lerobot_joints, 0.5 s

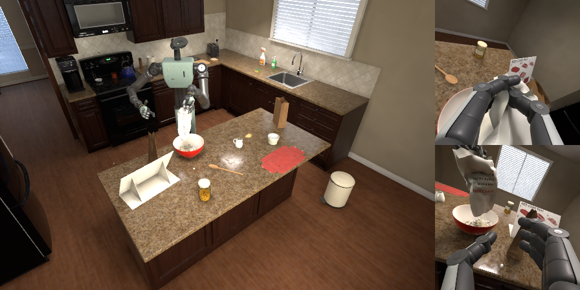R joints -2 51 -8 117 -20 2 116, 596 -205 1209, 76 64 -10, 62 -67 42, 36, tips 0 -27 145, 23 26 146, 0 26 147, -23 26 147. L joints 31 6 -11 114 -20 -74 145, 718 133 1332, 92 -13 -38, 4 -91 41, 0, tips 0 -1 142, 23 11 141, 0 -15 152, -23 -21 145. Torso joints 927. Base. Camera 2543 367 2303, -81 1 -59, 1 100 0
{"right_j1.pos": -2.3, "right_j2.pos": 51.4, "right_j3.pos": -8.3, "right_j4.pos": 117.4, "right_j5.pos": -19.7, "right_j6.pos": 1.6, "right_j7.pos": 115.8, "right_grip.pos": 28, "right_thumb_x.pos": 0.0, "right_thumb_y.pos": -27.3, "right_thumb_z.pos": 144.9, "right_index_x.pos": 23.0, "right_index_y.pos": 26.3, "right_index_z.pos": 146.3, "right_middle_x.pos": 0.0, "right_middle_y.pos": 26.2, "right_middle_z.pos": 146.5, "right_ring_x.pos": -23.0, "right_ring_y.pos": 26.3, "right_ring_z.pos": 146.8, "left_j1.pos": 31.2, "left_j2.pos": 5.6, "left_j3.pos": -10.6, "left_j4.pos": 113.8, "left_j5.pos": -20.3, "left_j6.pos": -74.4, "left_j7.pos": 144.9, "left_grip.pos": 0, "left_thumb_x.pos": 0.0, "left_thumb_y.pos": -0.6, "left_thumb_z.pos": 142.4, "left_index_x.pos": 23.0, "left_index_y.pos": 10.9, "left_index_z.pos": 140.7, "left_middle_x.pos": 0.0, "left_middle_y.pos": -15.2, "left_middle_z.pos": 151.8, "left_ring_x.pos": -23.0, "left_ring_y.pos": -20.6, "left_ring_z.pos": 144.6, "t1.pos": 927.1, "forward.pos": 0.0, "left.pos": 0.0, "turn_left.pos": 0.0}

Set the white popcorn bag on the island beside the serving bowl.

{"right_j1.pos": -2.1, "right_j2.pos": 51.4, "right_j3.pos": -8.4, "right_j4.pos": 117.5, "right_j5.pos": -19.8, "right_j6.pos": 1.2, "right_j7.pos": 115.8, "right_grip.pos": 28, "right_thumb_x.pos": 0.0, "right_thumb_y.pos": -27.1, "right_thumb_z.pos": 144.5, "right_index_x.pos": 23.0, "right_index_y.pos": 26.0, "right_index_z.pos": 146.3, "right_middle_x.pos": 0.0, "right_middle_y.pos": 26.4, "right_middle_z.pos": 146.4, "right_ring_x.pos": -23.0, "right_ring_y.pos": 26.3, "right_ring_z.pos": 147.1, "left_j1.pos": 31.0, "left_j2.pos": 4.4, "left_j3.pos": -7.9, "left_j4.pos": 114.2, "left_j5.pos": -23.7, "left_j6.pos": -74.7, "left_j7.pos": 145.3, "left_grip.pos": 0, "left_thumb_x.pos": 0.0, "left_thumb_y.pos": -16.3, "left_thumb_z.pos": 132.4, "left_index_x.pos": 23.0, "left_index_y.pos": 10.7, "left_index_z.pos": 140.9, "left_middle_x.pos": 0.0, "left_middle_y.pos": 12.2, "left_middle_z.pos": 139.9, "left_ring_x.pos": -23.0, "left_ring_y.pos": -20.8, "left_ring_z.pos": 144.4, "t1.pos": 926.7, "forward.pos": 0.1, "left.pos": 0.1, "turn_left.pos": 0.0}
